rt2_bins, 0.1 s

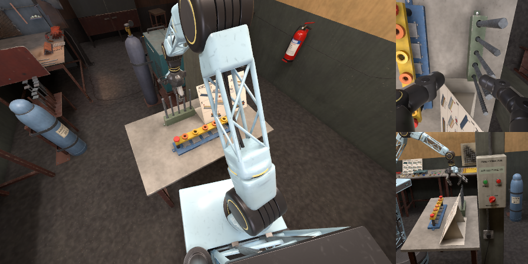R 749 168 305, 4 1 -100, 96 29 4, 52, tips 0 -39 175, 30 124 157, 0 37 178, -30 124 157. Camera 11 189 928, 57 -12 -82, -20 -98 0

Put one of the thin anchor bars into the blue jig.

0 138 139 127 128 128 129 167 128 128 128 128 128 128 128 128 128 128 128 128
